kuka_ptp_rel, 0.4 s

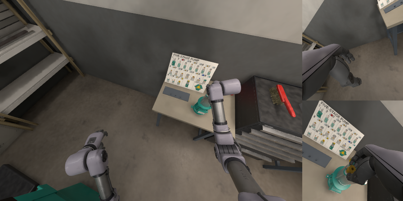R joints 23 26 98 5 -90 32, 556 -473 1054, -1 -1 -100, 83 -56 0, 26, tips 15 26 124, 22 67 125, 5 66 125, -12 43 56, -28 40 51. L joints -15 -8 140 -6 -88 -9, 346 262 984, -1 5 -100, -100 2 1, 60, tips 15 -10 125, 24 -84 126, 5 -84 125, -14 -85 122, -36 -84 109. Torso joints 547. Base. Camera 225 -9 1643, 48 -7 -87, -14 -99 0

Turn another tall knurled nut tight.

R: PTP_REL {A1 -2.47, A2 7.97, A3 1.30, A4 19.15, A5 6.17, A6 -15.63}
R: GRIP(27.7)
R: SET_middle({middle_x 0.0, middle_y 1.3, middle_z 0.0})
R: SET_ring({ring_x -0.1, ring_y -1.2, ring_z 7.6})
R: SET_little({little_x -0.1, little_y -1.7, little_z 6.2})
L: PTP_REL {A1 -0.08, A2 -0.05, A3 0.04, A4 -0.02, A5 0.02, A6 -0.04}
L: GRIP(59.8)
